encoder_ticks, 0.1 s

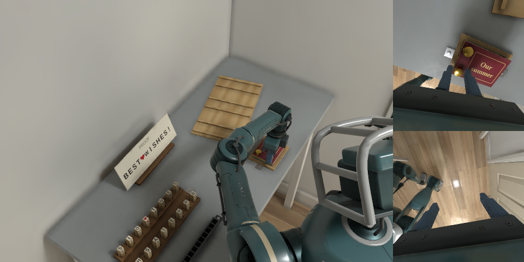R joints -8 124 2 132 -67 64 2, 314 -325 142, 0 0 -100, 61 -79 0, 95. L joints 92 -6 -107 54 -78 78 105, 526 -60 43, -1 1 -100, 73 -68 -1, 28. Torso joints 352. Base. Camera -297 473 1155, 66 -21 -72, -30 -95 0
1962,3456,2075,3551,1280,2772,2069,95,3097,1980,830,2663,1162,2936,3248,28,352,0,0,2048

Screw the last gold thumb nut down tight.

1962,3456,2075,3551,1280,2772,2069,95,3103,1974,817,2657,1177,2933,3557,28,352,0,0,2048
